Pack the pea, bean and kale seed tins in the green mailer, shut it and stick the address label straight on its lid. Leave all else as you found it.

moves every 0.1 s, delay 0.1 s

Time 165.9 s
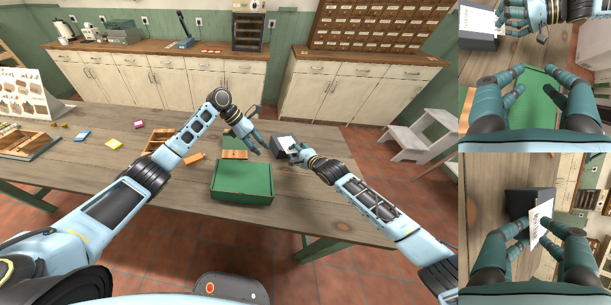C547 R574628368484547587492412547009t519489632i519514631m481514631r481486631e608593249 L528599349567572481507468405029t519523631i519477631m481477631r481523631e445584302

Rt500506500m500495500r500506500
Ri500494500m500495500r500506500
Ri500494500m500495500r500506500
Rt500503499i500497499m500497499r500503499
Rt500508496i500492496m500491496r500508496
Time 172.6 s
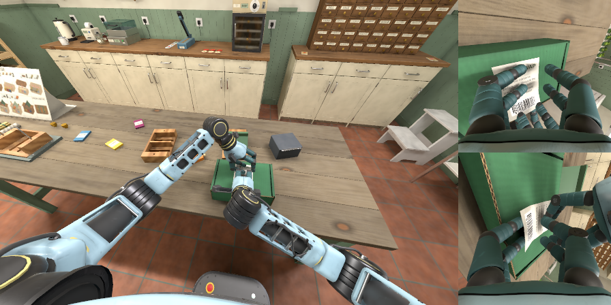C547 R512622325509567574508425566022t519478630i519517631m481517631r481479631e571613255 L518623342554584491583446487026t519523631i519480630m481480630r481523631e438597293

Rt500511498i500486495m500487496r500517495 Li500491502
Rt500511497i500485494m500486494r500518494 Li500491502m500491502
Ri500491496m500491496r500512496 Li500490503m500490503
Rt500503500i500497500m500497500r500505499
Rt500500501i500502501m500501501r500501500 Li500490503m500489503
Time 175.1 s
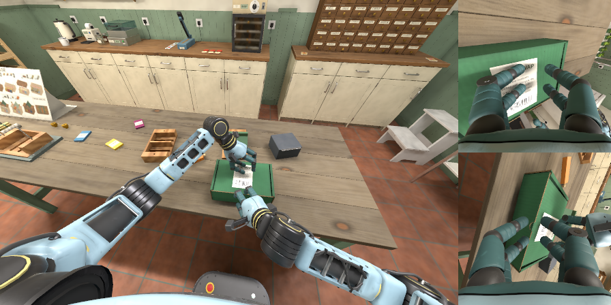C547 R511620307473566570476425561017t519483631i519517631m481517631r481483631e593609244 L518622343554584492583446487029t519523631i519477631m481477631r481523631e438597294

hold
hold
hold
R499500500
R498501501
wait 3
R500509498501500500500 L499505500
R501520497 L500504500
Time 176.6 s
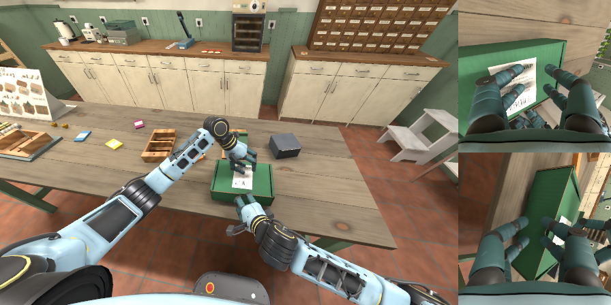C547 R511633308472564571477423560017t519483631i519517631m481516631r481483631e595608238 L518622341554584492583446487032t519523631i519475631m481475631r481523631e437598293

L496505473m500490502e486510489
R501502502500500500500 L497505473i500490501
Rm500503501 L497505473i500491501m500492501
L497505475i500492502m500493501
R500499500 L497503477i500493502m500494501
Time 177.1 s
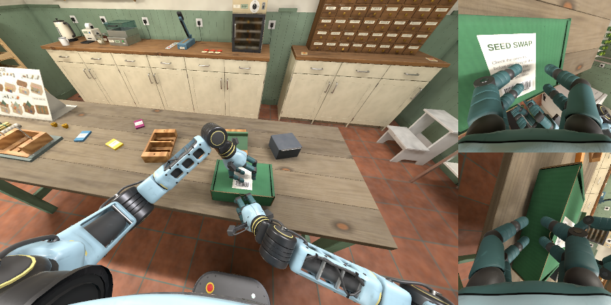C547 R511635308472564572477423560017t519483631i519517631m481515630r481483631e596608239 L517622331554584493583446486033t519523631i519473631m481473632r481523631e432601289

R499492496496500498500m500504502 L497495484i500494502m500495501
R498483491493500497500m500505502 L495485490499500500500t500507500i500487501m500489500r500507500
R498473488489499496500 L487477496501500500500t500519500i500474498m500477498r500519500
R499465488487499495500m500502500 L475474500503501501500t500529500i500473497m500476498r500529500
R504456495485499494500m500499500 L459477502505503503500i500484498m500484499
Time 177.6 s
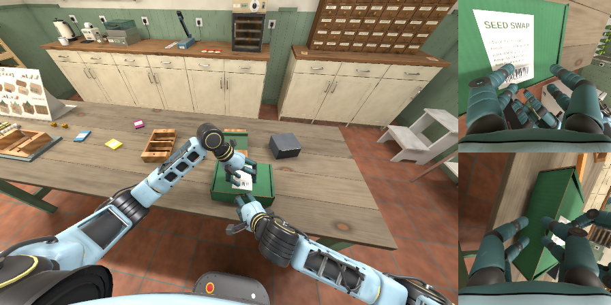C547 R511627305474572564474431567017t519483631i519517631m481519632r481483631e593609243 L513616327553584493583446486073t519541632i519452632m481454632r481539632e428601288

R510449503483499493500t500495500i500505500m500503500r500495500 L447481503507504504500i500495499
R518447512483498492500t500483500i500517500m500515500r500483500 L440484504508504504500
R524449518483498492500t500472500i500528500m500527500r500472500e489477551 L437485504508504504500
R530456522485498494500t500470499i500531499m500530499r500470499e505466546 L438486503508504504500
R534464524488499495500t500480499i500522499e518460536 L441487503508504505500
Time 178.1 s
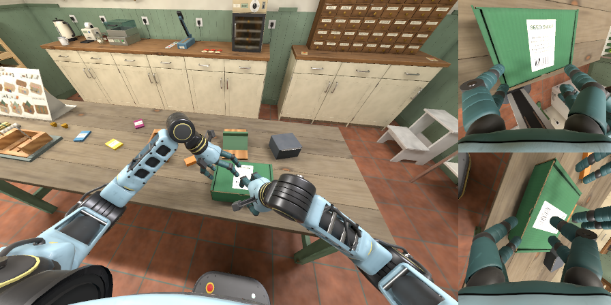C547 R519608310481587545466451580069t519456632i519541632m481541632r481459632e588602261 L489609329549587500585452476090t519553631i519447631m481447631r481553631e412597284

R531475521492499497500r500488499e522462524 L451489502507504504500
R525483516495500498500e522469514 L464492501505503504500
R515491509497500499500e514480508 L478495500503502502500
hold
hold
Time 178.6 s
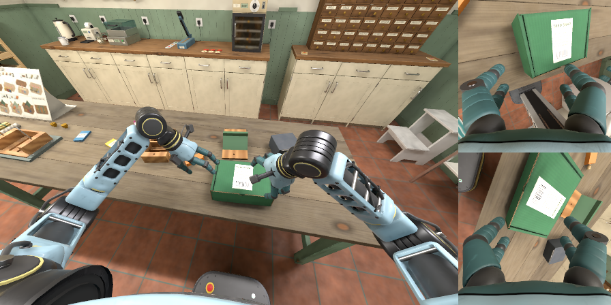C547 R528601316484591537464459584089t519447631i519553631m481552631r481447631e596591267 L475606330546589505585458470090t519553631i519447631m481447631r481553631e402594280

R501499500
hold
hold
hold
hold
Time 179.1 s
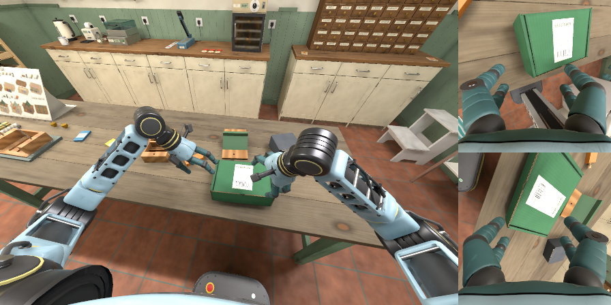C547 R528601316484591537464459584089t519447631i519553631m481553631r481447631e596591268 L475606330546589505585458470090t519553631i519447631m481447631r481553631e402594280

hold
hold
hold
hold
hold
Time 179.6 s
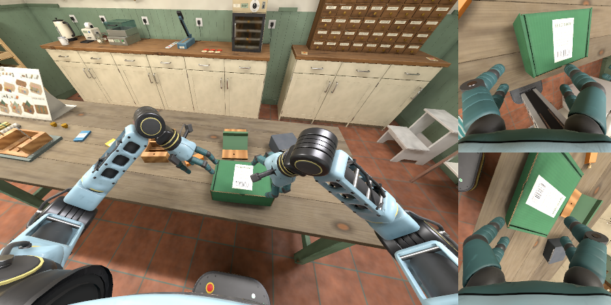C547 R528601316484591537464459584089t519447631i519553631m481553631r481447631e596591268 L475606330546589505585458470090t519553631i519447631m481447631r481553631e402594280

done
